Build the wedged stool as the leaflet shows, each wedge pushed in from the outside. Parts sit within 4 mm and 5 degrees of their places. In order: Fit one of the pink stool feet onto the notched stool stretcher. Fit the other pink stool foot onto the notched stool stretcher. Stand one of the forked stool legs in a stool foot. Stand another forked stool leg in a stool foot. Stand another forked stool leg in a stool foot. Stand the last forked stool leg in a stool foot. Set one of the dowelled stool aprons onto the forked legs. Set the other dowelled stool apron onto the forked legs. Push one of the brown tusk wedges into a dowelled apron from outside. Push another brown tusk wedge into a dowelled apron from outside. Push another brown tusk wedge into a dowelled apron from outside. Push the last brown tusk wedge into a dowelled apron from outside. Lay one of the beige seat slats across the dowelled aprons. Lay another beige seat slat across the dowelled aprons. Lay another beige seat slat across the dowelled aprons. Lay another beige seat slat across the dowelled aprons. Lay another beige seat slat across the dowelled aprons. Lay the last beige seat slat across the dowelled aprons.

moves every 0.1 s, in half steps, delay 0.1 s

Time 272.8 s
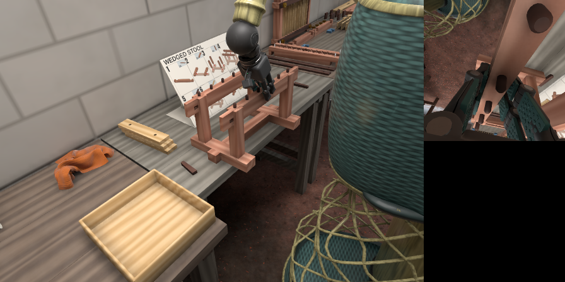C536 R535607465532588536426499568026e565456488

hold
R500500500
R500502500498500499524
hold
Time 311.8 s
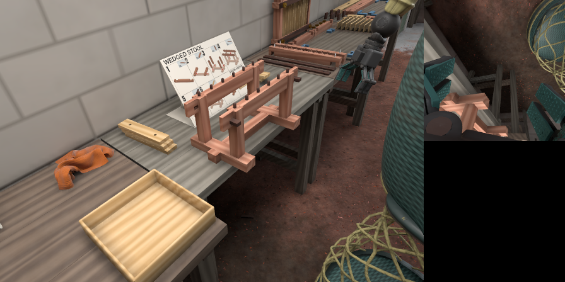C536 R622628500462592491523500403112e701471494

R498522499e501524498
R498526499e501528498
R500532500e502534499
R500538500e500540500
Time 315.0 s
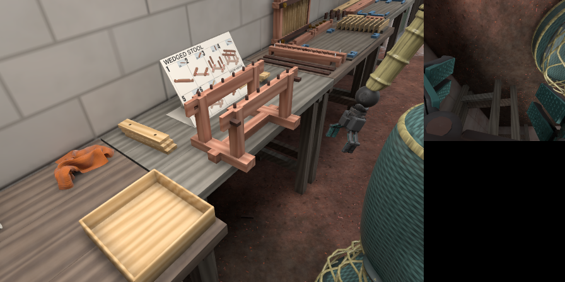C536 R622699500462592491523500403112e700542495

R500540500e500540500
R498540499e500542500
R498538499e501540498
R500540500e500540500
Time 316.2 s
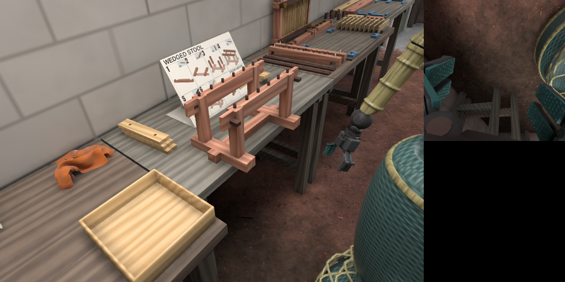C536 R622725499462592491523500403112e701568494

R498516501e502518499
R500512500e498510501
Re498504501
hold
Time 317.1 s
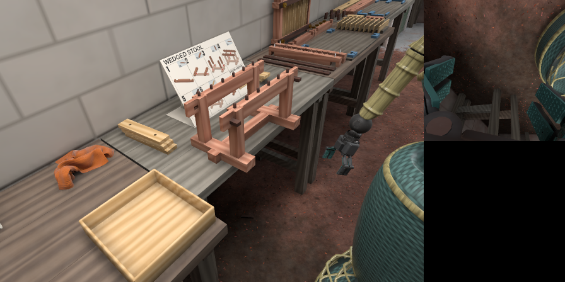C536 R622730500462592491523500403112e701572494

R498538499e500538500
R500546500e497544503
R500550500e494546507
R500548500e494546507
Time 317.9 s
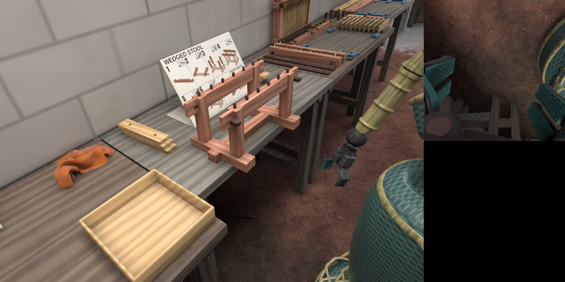C536 R622749500462592491523500403112e700590495

R500540500e500540500
R500540500e500540500
R501542498e499540502
R500540500e500540500
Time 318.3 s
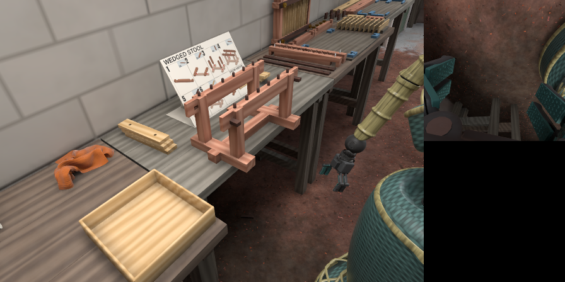C536 R622758500462592491523500403112e700599495

R500538500e501538498
R500538500e501540498
R500540500e500540500
R500538500e501540498
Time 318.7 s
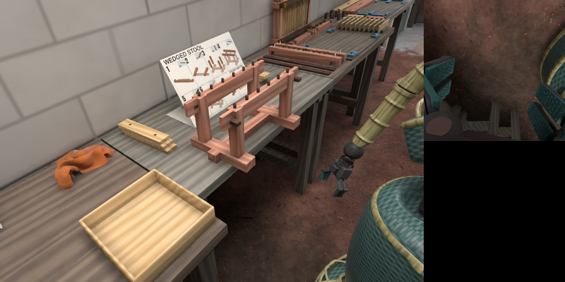C536 R622767500462592491523500403112e700608495

R498542499e500542500
R498542499e500542500
R500538500e503540497
R500530500e509534490
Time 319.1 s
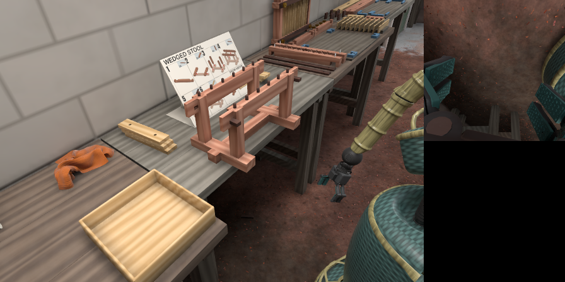C536 R621775500462592491523500403112e700617495

R500520500e506526491
R500508500
hold
hold
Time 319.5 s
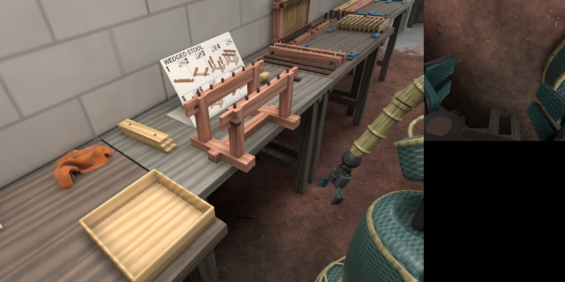C536 R622778500462592491523500403112e701620494

hold
hold
R496506501502492499500
R489512503503482497500
R480522507505466495500
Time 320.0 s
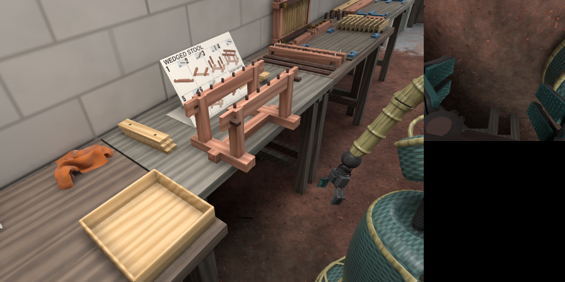C536 R621779500463593491527501404112e699621495

R473532509508450494500
R465540514512438493500
R463544515512432493500e439542544
R461544517512430493500e439544542
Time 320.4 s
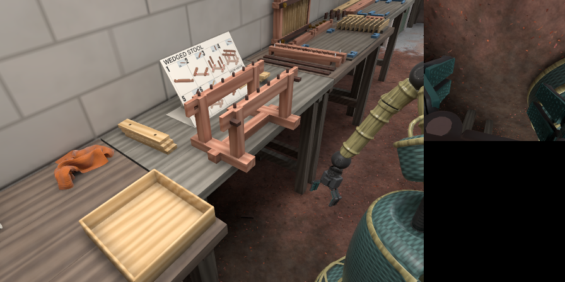C536 R614786502473595484562505422112e687628504

R462544517513432491500e433540534
R463542515515434491500e428536529
R463542515512432493500e426536524
R461542517512430493500e423536519
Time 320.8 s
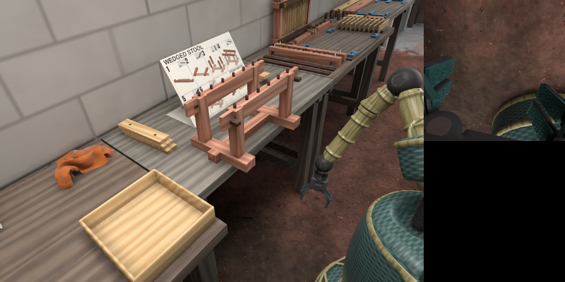C536 R605797506490598483596505471112e672637511

R460544519514430493500e422536515
R460542519515432498500e427532510
R460540520516434502500e434528506
R459540522516434508500e445526504
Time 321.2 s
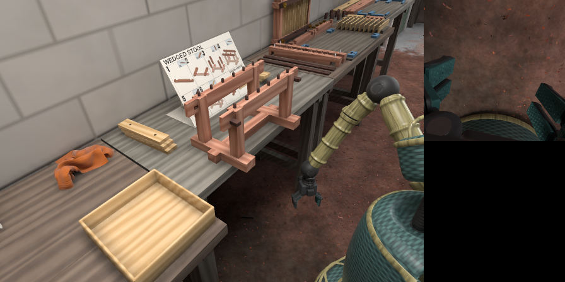C536 R596806510500600492597502524112e657645513

R457540524517434513500e453526504
R457538524517434515500
R457538524516434517500
R459538524516434517500e464528505
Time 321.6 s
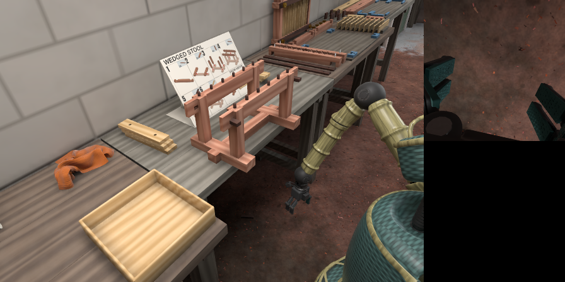C536 R588814515493600500577505564112e648652515

R459538524515434514500e469530508
R460536525515436514500e469530507
R463532521513442514500
R473522516510458511500
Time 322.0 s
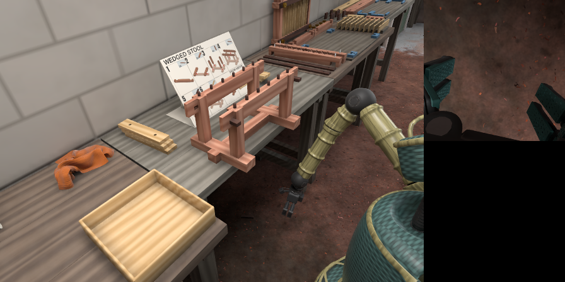C536 R579822520481598505536502593112e643659518

R485514511506476508500
R492504506503490505500
hold
hold
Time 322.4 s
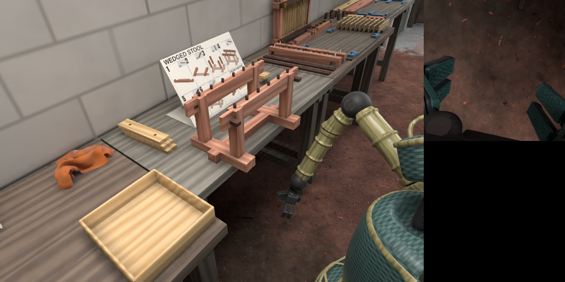C536 R576825522476597504520500598112e641661518

hold
hold
hold
R486504505501500502460
R466512510503498505460e504528516
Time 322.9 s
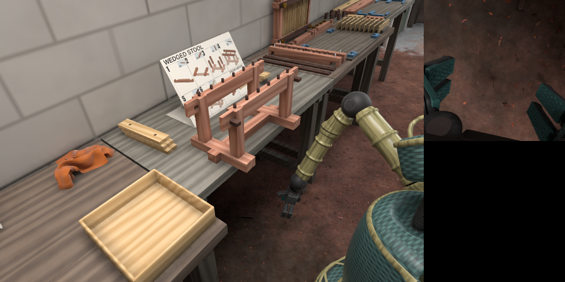C536 R575825522476597505520500598112e640661517

R439524519502498509460e514556533
R416534530502500515460e500572533
R394538532503500519467
R385540536505498520500
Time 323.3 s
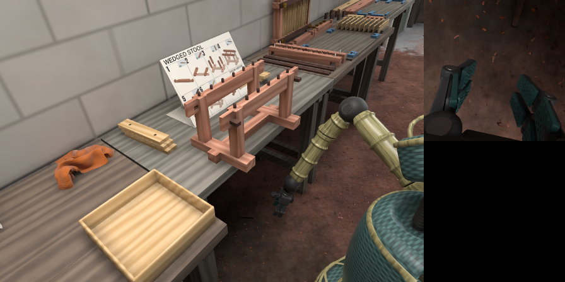C536 R560830527468594506519500598057e639675523

R390540535505498520500
R400536534506500518500
R427526526505500514500
R450516516501500511500
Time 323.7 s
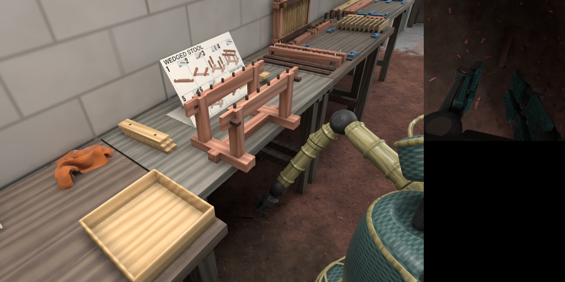C536 R538839534456589509518500598043e634692526

R477506510500500506500
R493502504
hold
hold
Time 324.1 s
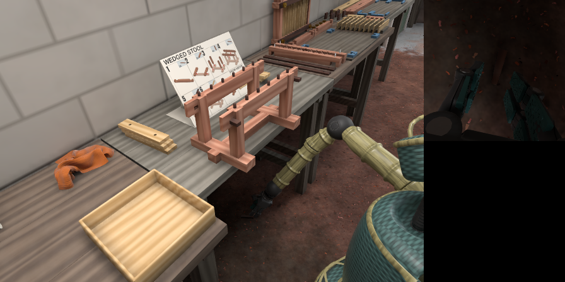C536 R533840535453588509518500598043e634695527

R496502499501500498500
R489504501500500494500e439472465
R481504508501500490500e455488476
R479502509499500487500e497524503
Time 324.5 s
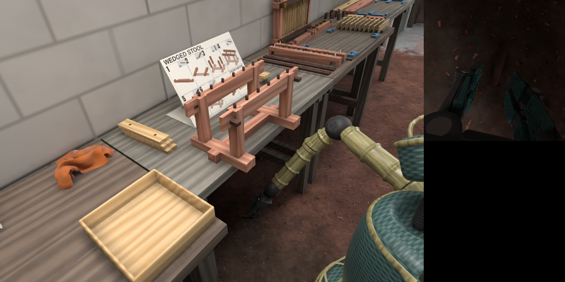C536 R531841536457590509518499598043e627693523

R480510507497500487500e512546516
R467508506496500483500e499556510
R461512508496500476500e485562502
R460514510496500474500e469560492
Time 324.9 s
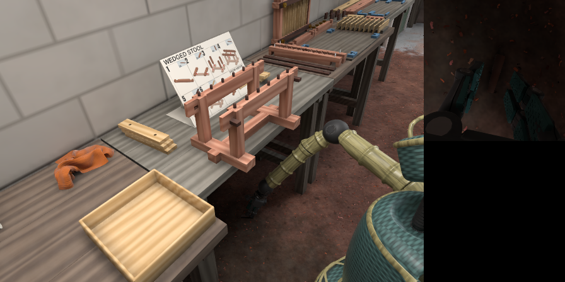C536 R526843537467594506518500598043e627705525

R460512510496500476500e459552483
R458514510496500476500e447550474
R458512512498500475500e440554468
R461512508498500477500
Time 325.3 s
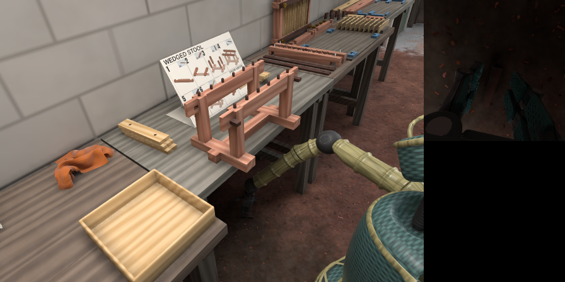C536 R517845539486599502517500599043e617717520

R467510508497502481500
R474506506500500485500
R483506502501500490500
hold
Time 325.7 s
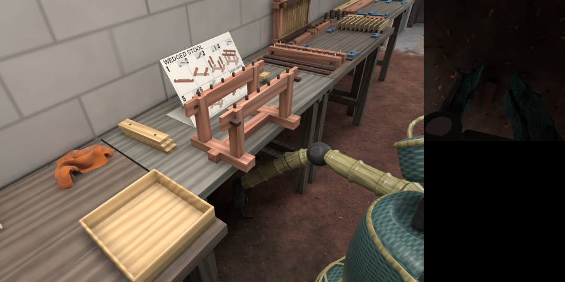C536 R510847540499600500517500599043e607725513

R498500501
hold
hold
R502506499
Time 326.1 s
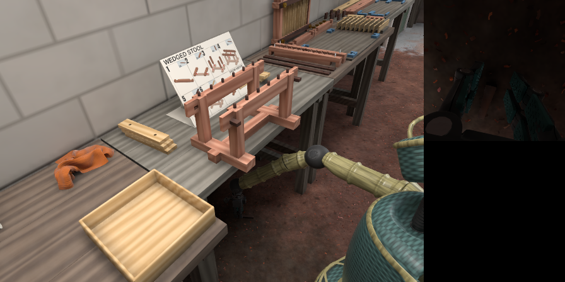C536 R510847540500600501518499598043e607726513

R506516500
R506524500
R506524500
R504520499
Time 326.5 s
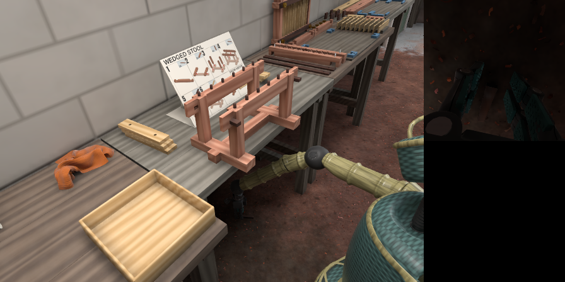C536 R511852540500600501518499598043e607728513

R502514499
R501506498498500499500
R500502500
hold
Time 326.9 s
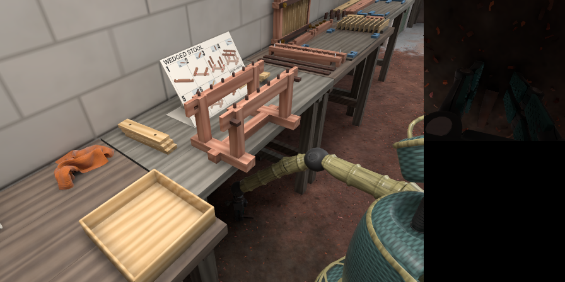C536 R511854540501600500518500598043e607730513

hold
R500498500502500501460
R500498500500500500460
R500498500500500500460
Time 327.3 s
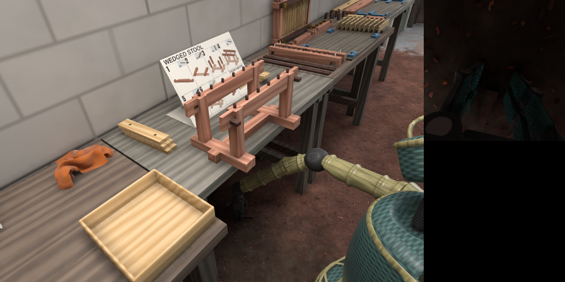C536 R511854540500600500518499598034e607730513

hold
hold
hold
R500494500
R502484499
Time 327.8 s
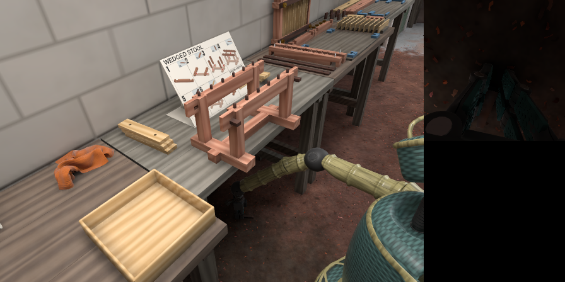C536 R511854540500600500518500598018e607729513

R505468497
R512458495
R530454489
R548460482e544436528
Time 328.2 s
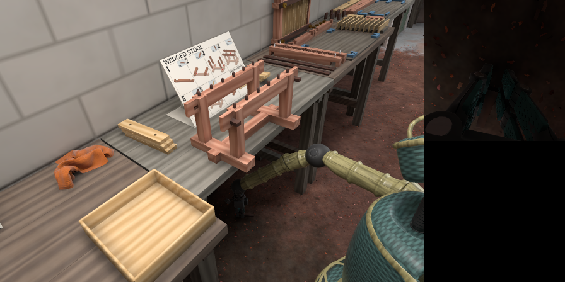C536 R515845539500600501518499598018e610719516

R569466473500502500500e557432534
R588472465
R599476462498502499500
R600474464496504499500
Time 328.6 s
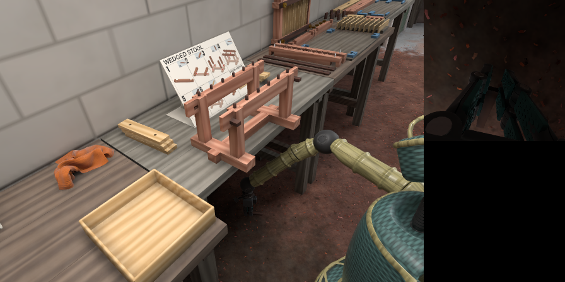C536 R532839532499600502519498598018e622702522

R601478462e563436520
R601476462498502499500e558436515
R599474462498504499500e554432508
R599470462e553434503
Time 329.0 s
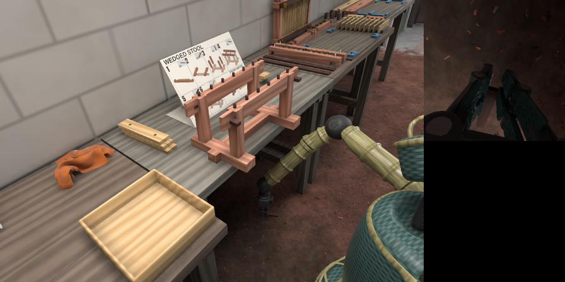C536 R554834524499600501522499598018e635687525

R596462465499504498500e554432500
R590450465499504498500e555426496
R587438467499506498500e560422491
R587432467499506498500e564418486
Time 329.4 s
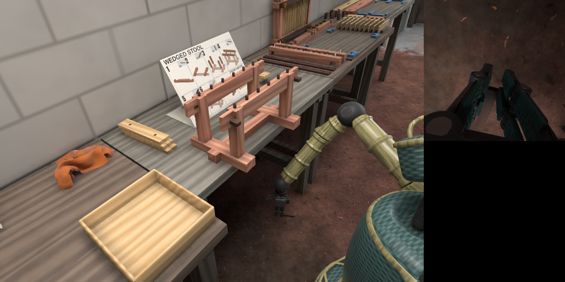C536 R574823517499600501525499597018e647670524

R587430467499506498500e569420483
R589428467499506498500e575422480
R587428467498506499500e578426477
R585424468498506499500e584424470
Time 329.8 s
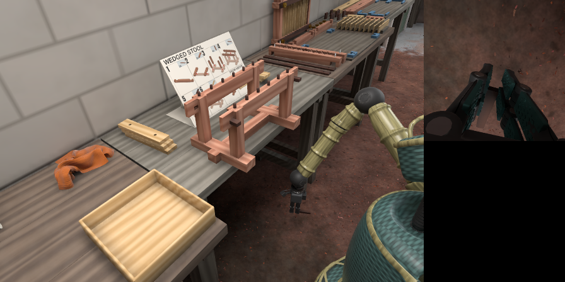C536 R591810511499600501529500596018e662652519

R572418471499506498500e585430466
R560410474501508498500e590434463
R549400480501508498500e595436459
R538392483499506498500e597442453
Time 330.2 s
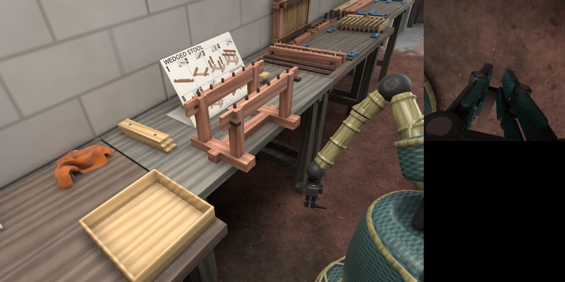C536 R607788504499600501535500594018e682637511

R531390483499506498500e597448451
R529392483499508498500e594454450
R529398485501506498500e590462449
R526408488500506500500e580470453
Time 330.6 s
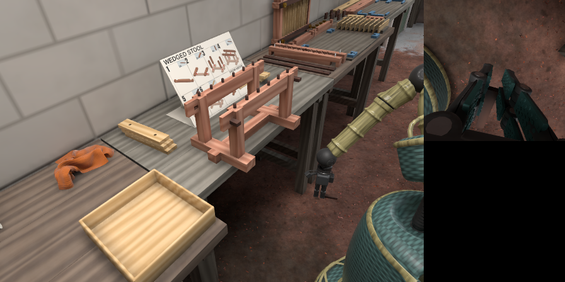C536 R614765500500600501539499592018e703626500

R519432490e559480464
R510456494499502498500e533488478
R502480499e513496491
R500492500
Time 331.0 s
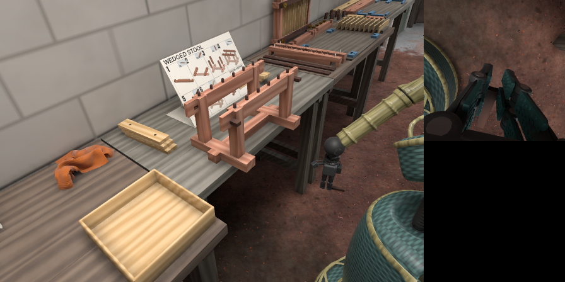C536 R617755498500600500541500591018e712623494

hold
hold
R499498502
R500494500e502494501
R500488500e500486500
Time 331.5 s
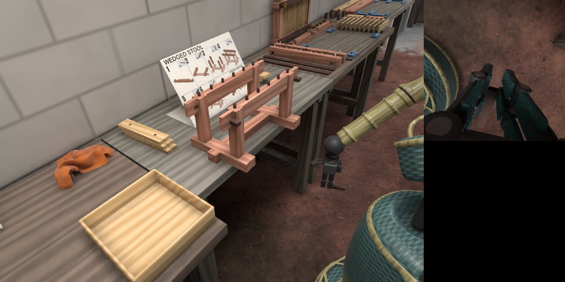C536 R617754498500600500541500591018e712623494

R500480500e500478500
R500474500e500474500
R500468500e500468500
R500462500e500462500
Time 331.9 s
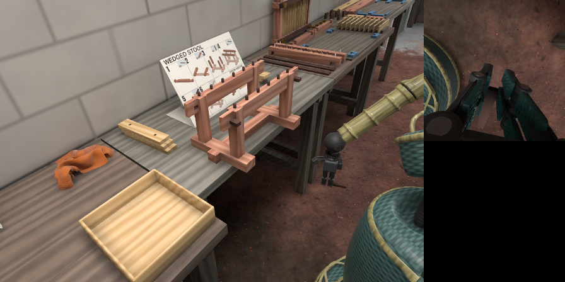C536 R617748498500600500541500591018e712617494

R500456500e502458499
R500452500e505458497
R500452500e505458497
R498456499e502458499
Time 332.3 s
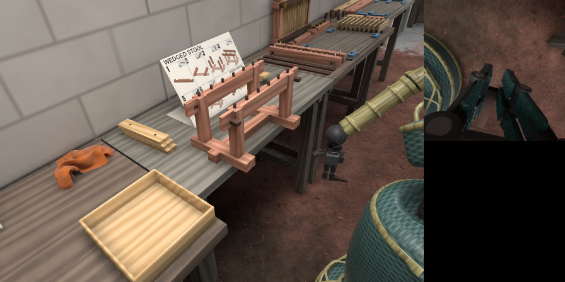C536 R618738498500600500541500591018e713608494

R498460499e500460500
R500462500e500460500
R500460500e500460500
R500460500e500460500
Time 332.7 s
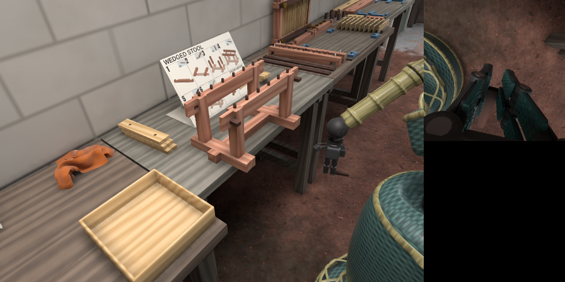C536 R617728498500600500541500591018e713600494

R500462500e500460500
R500464500e499460502
R498460499e500460500
R500460500e501460498
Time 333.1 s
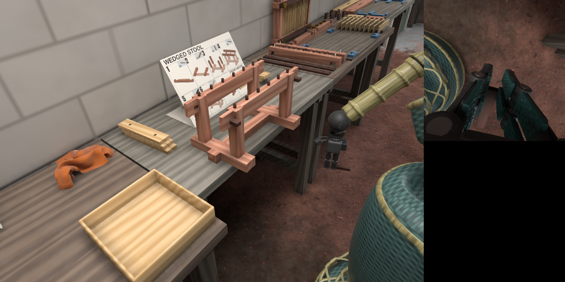C536 R617720498500600500541500591018e713591494

R500460500e502462499
R500462500e502462501
R500462500e500462500
R498464499e498462501
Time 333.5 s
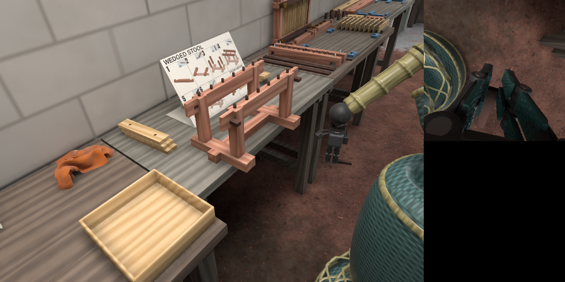C536 R617712498500600500541500591018e713583494

R498464499e499462502
R500462500e500462500
R501460498e502460499
R501460498e502460501
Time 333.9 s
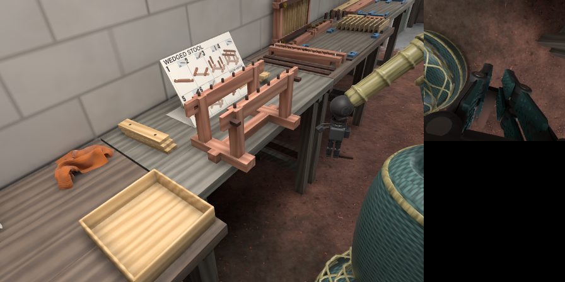C536 R617704498500600500541500591018e713574494

R500462500e499460502
R500462500e499460502
R500458500e501458498
R500458500e501458498
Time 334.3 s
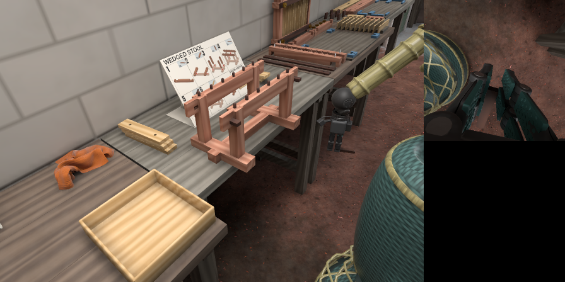C536 R618695498500600500541500591018e713565494

R498460499e500460500
R498462499e499462502
R500458500e502460501
R500460500e500458500
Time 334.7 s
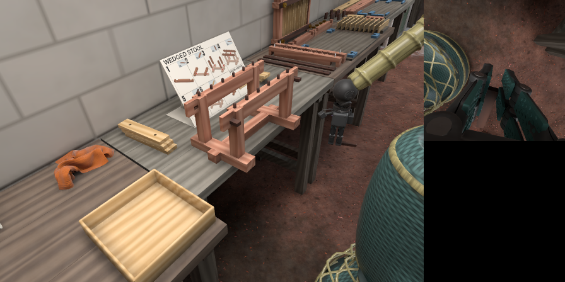C536 R617686498500600500541500591018e713557494

R500460500e500458500
R500460500e500460500
R500458500e502460499
R498460499e501460498
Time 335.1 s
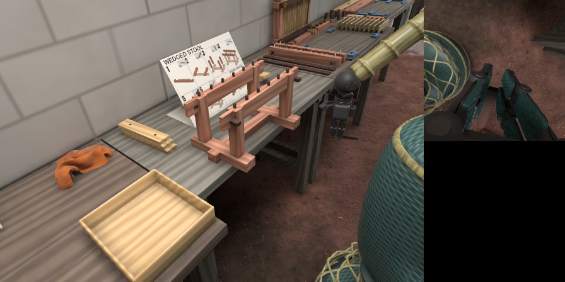C536 R618678498500600500541500591018e713548494

R498462499e500462500
R500464500e499462502
R500462500e502460501
R501462498e500460500
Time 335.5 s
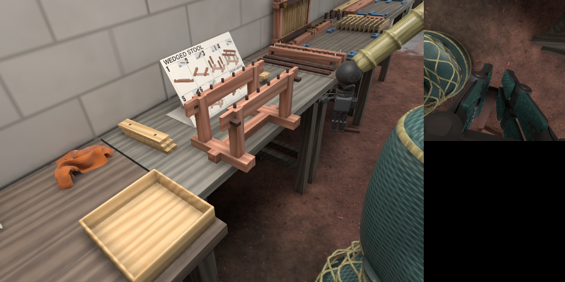C536 R617669498500600500541500591018e713539494

R501460498e500460500
R500460500e500460500
R498460499e500460500
R498464499e499462502
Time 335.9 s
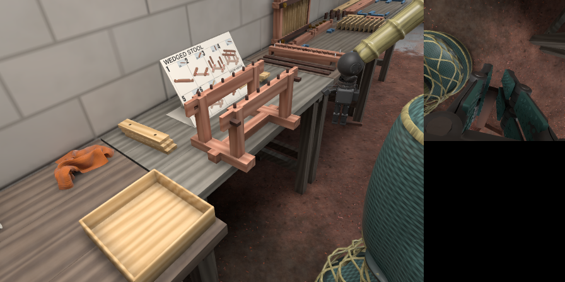C536 R617661498500600500541500591018e713531494

R500470500e497464503
R500476500e495468505
R500482500e497476503
R500488500e500486500
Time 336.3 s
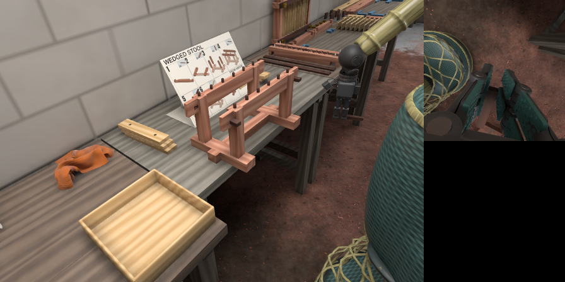C536 R617655498500600500541500591018e712524495

Re502496499
hold
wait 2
R498496499
R498488499e500488500
